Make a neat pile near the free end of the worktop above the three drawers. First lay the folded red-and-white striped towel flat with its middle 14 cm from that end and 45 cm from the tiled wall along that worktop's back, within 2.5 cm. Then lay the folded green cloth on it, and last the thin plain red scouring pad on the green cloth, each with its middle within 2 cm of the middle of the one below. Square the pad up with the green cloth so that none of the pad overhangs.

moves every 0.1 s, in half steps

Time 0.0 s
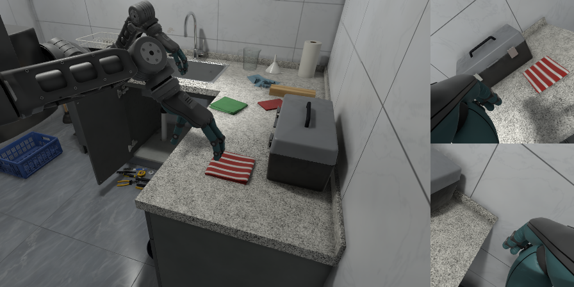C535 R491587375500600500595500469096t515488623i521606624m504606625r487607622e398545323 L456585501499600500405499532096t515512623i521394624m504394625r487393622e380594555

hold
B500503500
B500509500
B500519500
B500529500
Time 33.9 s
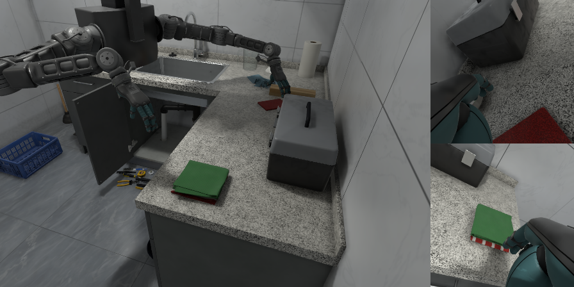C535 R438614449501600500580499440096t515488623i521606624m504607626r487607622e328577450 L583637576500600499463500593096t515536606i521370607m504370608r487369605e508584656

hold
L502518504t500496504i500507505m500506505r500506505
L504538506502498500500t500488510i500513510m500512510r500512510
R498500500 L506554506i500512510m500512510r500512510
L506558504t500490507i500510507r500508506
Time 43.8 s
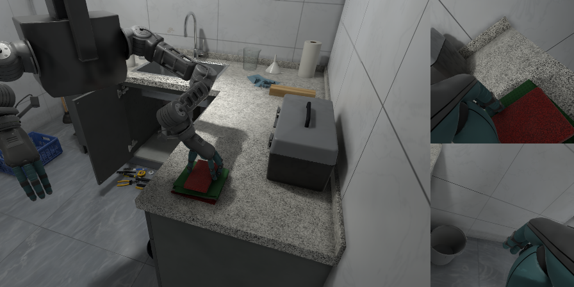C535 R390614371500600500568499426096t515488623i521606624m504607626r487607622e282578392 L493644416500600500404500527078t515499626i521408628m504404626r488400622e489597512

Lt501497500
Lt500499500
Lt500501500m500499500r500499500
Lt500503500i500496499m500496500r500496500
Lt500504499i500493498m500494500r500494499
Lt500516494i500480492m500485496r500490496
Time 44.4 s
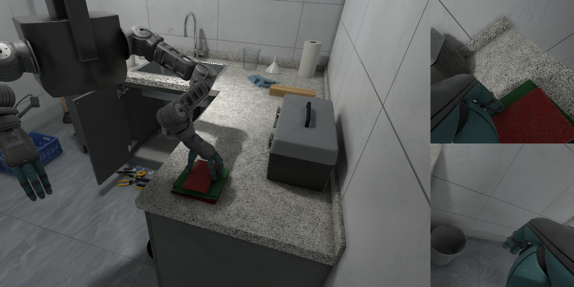C535 R390614371500600500568499426096t515488623i521606624m504607626r487607622e282578392 L493645416500600500404500527083t515502626i521408628m504401626r488396622e489597512

Lt500518493i500477490r500491496
Lt500512495i501483492
Li501495498
Lm500499500
Li500502502
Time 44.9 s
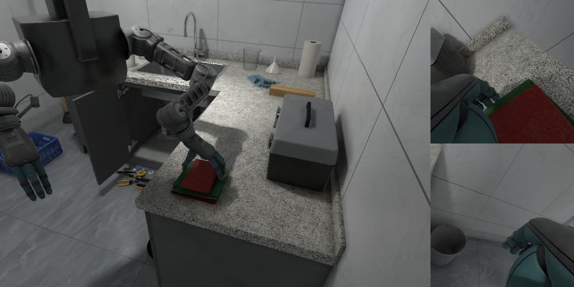C535 R390614371500600500568499426096t515488623i521606624m504607626r487607622e282578392 L493645416500600500404500527096t515517620i521387620m504388622r487388618e489597512

L500498500t500501500
L500496500
L500482500
L500466500
L498444502500502500500
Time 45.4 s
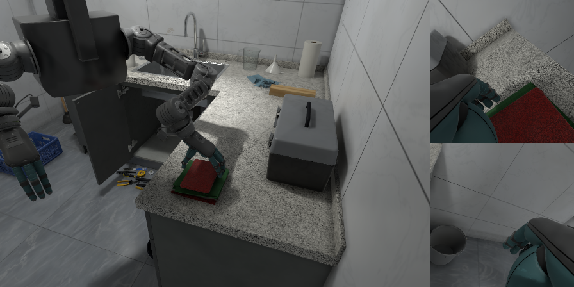C535 R390614371500600500568499426096t515488623i521606624m504607626r487607622e282578392 L493641416500600500404500527096t515519620i521388621m504388622r487387618e489596512

L492426506500504500500e512468500
L471426517500510500500e514468506
L449436526500518500500
L427450538502524500500
L419456544502528500500
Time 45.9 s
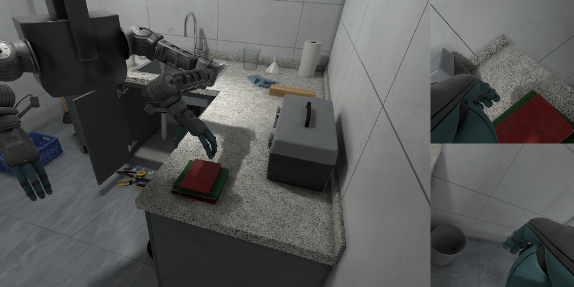C535 R390614371501600500568499426096t515488623i521606624m504607626r487607622e282577392 L483624422500600500408500539096t515519620i521388621m504388622r487387618e493590515

L417460543500530500500
L421464542500528500500e508486512
L435470532502522500500
L455478523502514500500
L478490511500508502500
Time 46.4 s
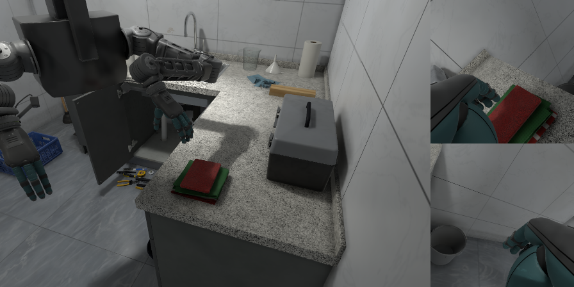C535 R390614371500600500568499426096t515488623i521606624m504607626r487607622e282578392 L465615431501600500418501558096t515519620i521388621m504388622r487387618e494588518

hold
hold
hold
hold
hold
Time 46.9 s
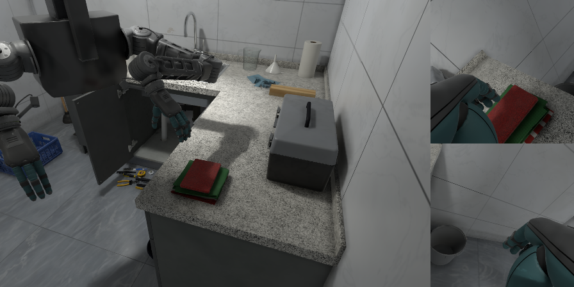C535 R390614371500600500568499426096t515488623i521606624m504607626r487607622e282578392 L464615431500600500419500559096t515519620i521388621m504388622r487387618e494588519

hold
hold
hold
hold
hold
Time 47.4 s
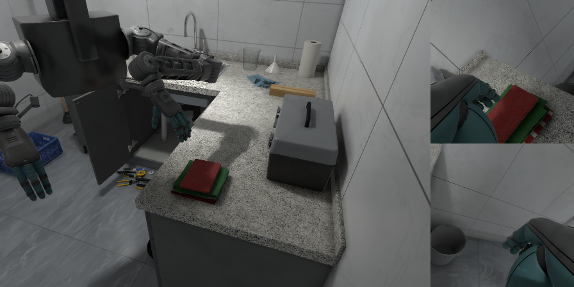C535 R390614371500600500568499426096t515488623i521606624m504607626r487607622e282578392 L464615431500600500419500559096t515519620i521388621m504388622r487387618e494588519

done
